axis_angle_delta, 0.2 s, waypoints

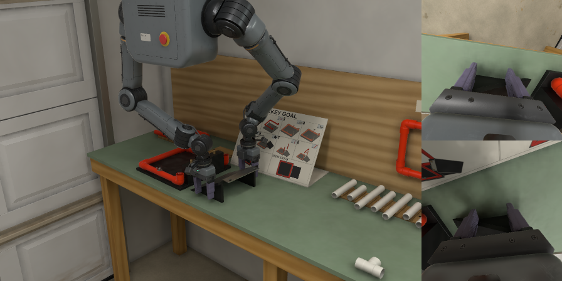R 339 -62 34, 0 0 -100, -9 -100 0, 64. L 76 -40 34, 0 0 -100, 9 100 0, 64. Base. Camera -1080 -1159 873, 69 64 -36, 67 -74 -4

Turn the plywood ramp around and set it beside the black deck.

right position: -1.0 0.2 -0.1; rotation: 0.50 -0.86 -0.14 0.2
left position: 1.2 -0.1 -0.1; rotation: 0.57 -0.80 -0.18 0.5
base: 0.0 0.0 0.0
